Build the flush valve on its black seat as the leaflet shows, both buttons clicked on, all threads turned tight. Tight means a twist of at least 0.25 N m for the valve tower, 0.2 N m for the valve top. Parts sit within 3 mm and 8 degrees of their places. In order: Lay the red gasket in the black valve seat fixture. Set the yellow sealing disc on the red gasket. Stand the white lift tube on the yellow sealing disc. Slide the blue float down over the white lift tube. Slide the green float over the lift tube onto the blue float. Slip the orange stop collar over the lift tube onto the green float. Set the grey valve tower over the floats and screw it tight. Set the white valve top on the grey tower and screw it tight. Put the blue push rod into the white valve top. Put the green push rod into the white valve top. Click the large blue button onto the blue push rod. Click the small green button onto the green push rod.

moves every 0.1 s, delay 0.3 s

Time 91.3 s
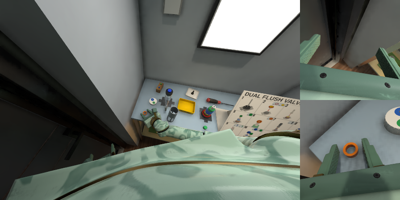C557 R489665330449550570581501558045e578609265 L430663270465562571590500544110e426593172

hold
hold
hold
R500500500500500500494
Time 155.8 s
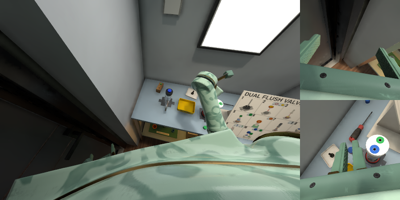C557 R592610336568565535546501411011e576611258 L430663270465562571590500544110e426593172

R500501500
hold
hold
hold
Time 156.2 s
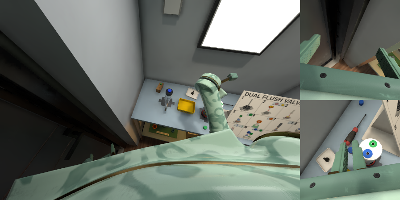C557 R594612335569565533543499410011e577610257 L430663270465562571590500544110e426593172

hold
R499499500
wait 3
R507501489
R513503479
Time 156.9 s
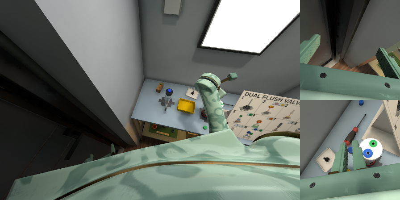C557 R594612335569565533543499410011e577611257 L430663270465562571590500544110e426593172

R513506479501500500500
R508510487
R503512494e513496489
R501511499
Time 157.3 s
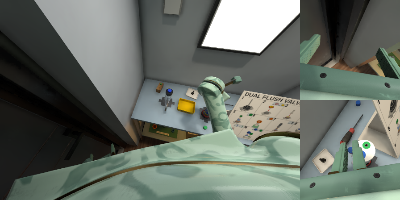C557 R597612329569565533543500410011e579610252 L430663270465562571590500544110e427593172

R500507500
hold
hold
hold
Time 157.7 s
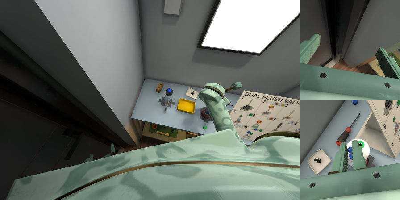C557 R599617327569564533543500410011e584609246 L430663270465562571590500544110e426593172

R500509500
R500519500
R500520500
R500514500500500500509
R500507500
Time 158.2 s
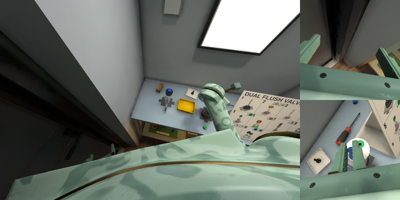C557 R599620327569564533543500410011e586608245 L430663270465562571590500544110e427593172

hold
hold
hold
hold
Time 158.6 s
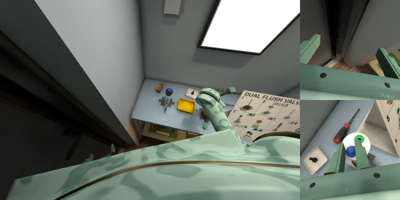C557 R598625327569564533543500410020e587608245 L430663270465562571590500544110e426593172

R490492497500499500500
R479486495500498500504
R467489504500495500500
R460497516500493499500
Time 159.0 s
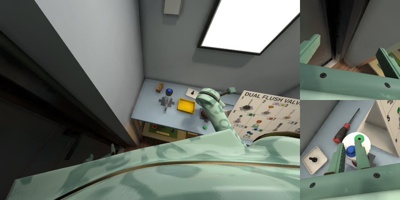C557 R598625327569564533543500410020e586608244 L430663270465562571590500544110e426593172

R457506528500492499500
R457511535500491500500
R456512538500491501500
R455510539500490501500
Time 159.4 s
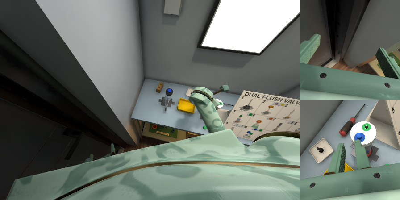C557 R586621329567564537549500413024e579610248 L430663270465562571590500544110e427593172

R455509539500490500500
R455508539500490500500
R455507539500490501500
R454506539500490501500e482488537
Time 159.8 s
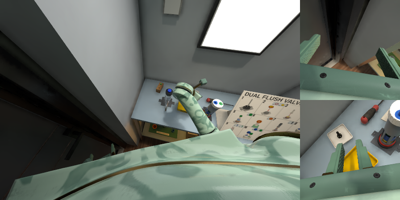C557 R568626344562564545559500419024e572611262 L430663270465562571590500544110e426593172

R454506539500490501500e482486537
R454506539500490501500
R454508539500490501500
R456510538500490501500
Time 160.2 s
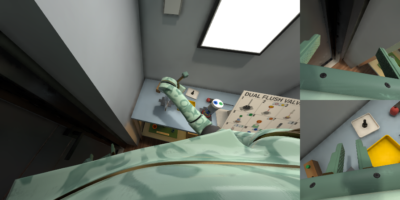C557 R547629363555564554571499429024e562606281 L430663270465562571590500544110e427593172

R460514534500491501500
R466519529500492501500
R478526520500492501500
R491532511500493502500
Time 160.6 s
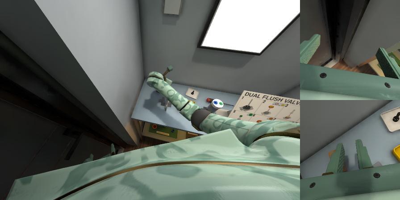C557 R531632377548564560578499438024e554600291 L430663270465562571590500544110e427593172

R500534508500493502500
R504532509500494501500
R504521506
hold
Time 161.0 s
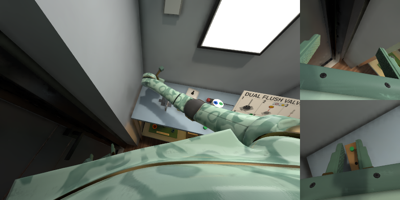C557 R522644386541564565585499447024e547593299 L430663270465562571590500544110e427593172

hold
hold
hold
hold
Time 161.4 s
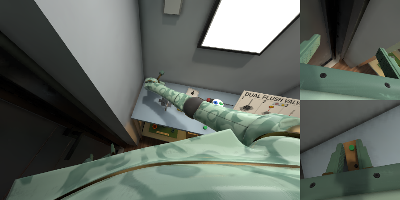C557 R523651388538564567587500451024e547592300 L430663270465562571590500544110e427593172

R501506504499499501500
R503511506
R504512507
R503510506
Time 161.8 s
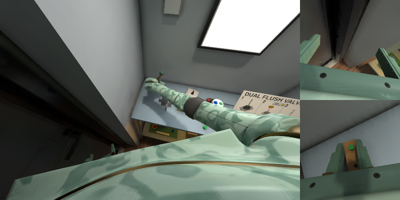C557 R523651388538564567587500451024e547592300 L430663270465562571590500544110e426593172

hold
hold
hold
R500500500500500500485
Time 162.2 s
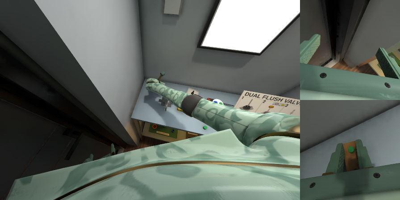C557 R524656391537565566587500452024e543589302 L430663270465562571590500544110e427593172

hold
hold
R500500499500500500497
R500500499500500500497
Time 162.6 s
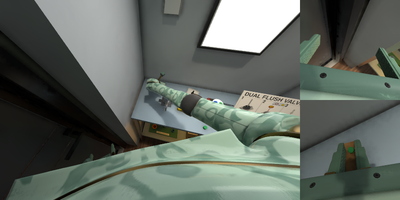C557 R524656391537565567588500452011e543589302 L430663270465562571590500544110e426593172

R501500500500500500497
R501500500499500500497
R500500500499500500497
R500500500500500500497
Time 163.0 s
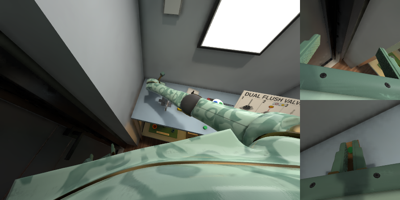C557 R524656391537565567588500452011e543589302 L430663270465562571590500544110e426593172

R500500500500500500497
R500498500500500500497
R500487500500500500497
R501475499500501500497
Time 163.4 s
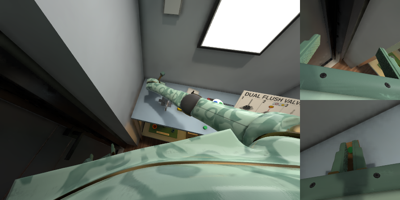C557 R524656391537565566588500452011e543589302 L430663270465562571590500544110e426593172

R506467496500503500497
R512464491500505500497
R523464483501508500497
R533465475501511500497
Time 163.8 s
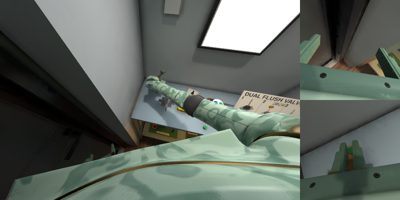C557 R525647390538565565587500450011e548592301 L430663270465562571590500544110e426593172

R540469470500512499497
R542473468500512499497
R544478467500512499500
R545481465500512499500e520514474
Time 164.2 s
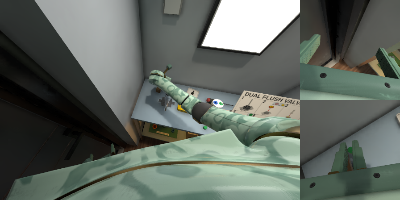C557 R534634383544565561581501441011e556597296 L430663270465562571590500544110e426593172

R546484465500512499497
R546487464500512499497
R546489464500513499497
R545490463500513499497
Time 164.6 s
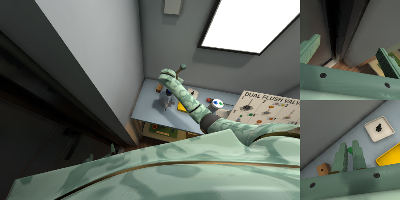C557 R554625367554565553569501428011e567605282 L430663270465562571590500544110e426593172

R546489463500512499497
R546488463500512499497
R545487464500512499497
R544486464500512500497
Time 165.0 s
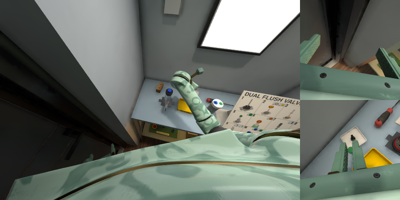C557 R572620352563565543557501418011e572609270 L430663270465562571590500544110e427593172

R542486466500512500497
R538489469500511499497
R527498478499508499497
R517505486499505499497
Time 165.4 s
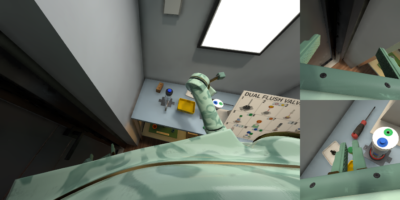C557 R590614337568565533543501410011e575611259 L430663270465562571590500544110e426593172

R508505494
R503502498500501500497
R500500500500501500497
R500500500500501500497
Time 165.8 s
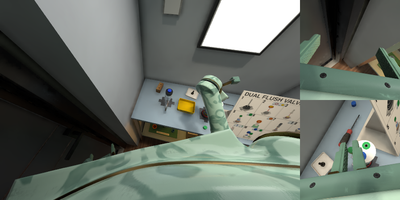C557 R598614331572564527536500407011e578611254 L430663270465562571590500544110e426593172

R501500499500500500497
R511501491500500500497e514497489
R519503485500500500497
R519506486500500501497
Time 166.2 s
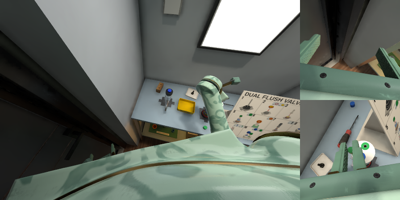C557 R599614331572564527535500406011e577611254 L430663270465562571590500544110e427593172

R512510491499500501497
R505511496499500500497
R501511499500500499497
R500507499
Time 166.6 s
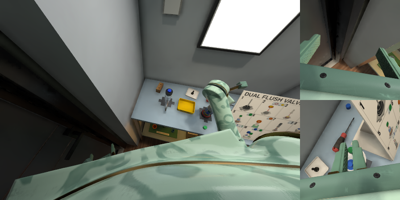C557 R605616326571565527535500406011e583609249 L430663270465562571590500544110e426593172

R500503499500500500497
R500500500500500501497
R500499500500500501497
hold
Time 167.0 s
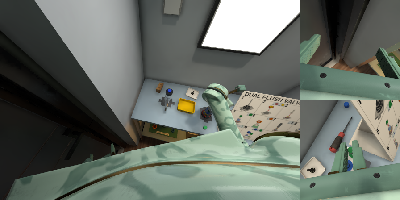C557 R606620325572564526535500406011e586608245 L430663270465562571590500544110e426593172

R500501500500500500497
R500507500500500500497
R500512500500500500497
R500512500500500500497
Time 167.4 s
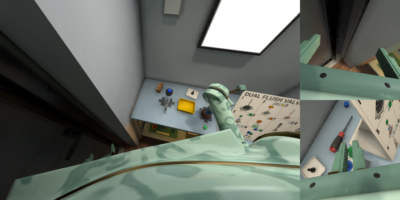C557 R606620325571565526535500406011e586608245 L430663270465562571590500544110e426593172

R500509500500500499509
R499505500
hold
R500500500
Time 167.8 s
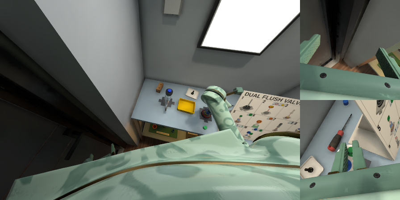C557 R606624325571565526535500406011e587608244 L430663270465562571590500544110e426593172

hold
hold
R492491497500498500500
R485482497501496499500
R488476504502494497500
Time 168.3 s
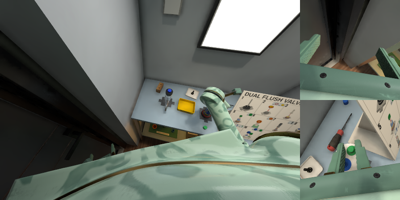C557 R606625325572564526535500406020e588607244 L430663270465562571590500544110e426593172

R497474515502491495500
R506470526503487494500
R511467533504485494500
R511469532504486494500
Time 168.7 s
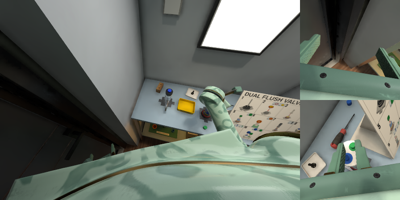C557 R602619325571563531539500408020e586608245 L430663270465562571590500544110e427593172

R508475525503489495500
R504485514502494497500
R502494505
hold
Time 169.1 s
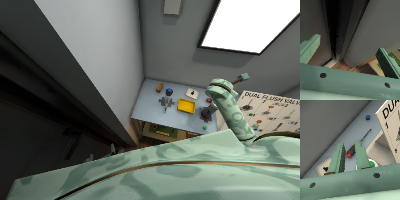C557 R605606338569554548558500418020e600601253 L430663270465562571590500544110e426593172

hold
hold
hold
R500498500 L500497500
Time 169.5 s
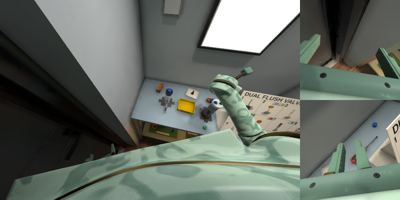C557 R606603341568553551560500420020e602600253 L430663270465562571590500544110e426593172

R500492500e498493498 L500491500e500492500
R500483500e495486497 L500483500e500484500
R500475499e492482497 L500476500e499478499
R499472499e491483499 L500472500e498477498
R499473500e491483500 L500473500e498477498
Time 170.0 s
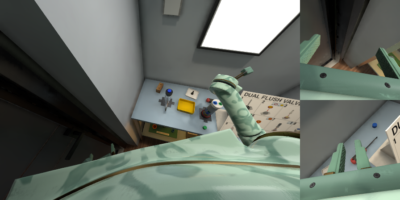C557 R606603341568552551560500420020e600600254 L430663270465562571590500544110e426593172

R500476501e493482499 L500476500e499478499
R500478500e494482498 L500478500e500479500
R500482500e494482496 L500482500e500480501
R500489500e495486495 L500490500e500486502
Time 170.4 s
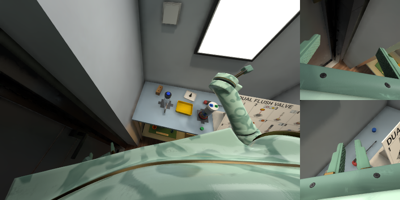C557 R606601342568552551560500420020e597603255 L429661271466562571590500544110e425593173

R500497500e497494496
Re498501498
hold
hold
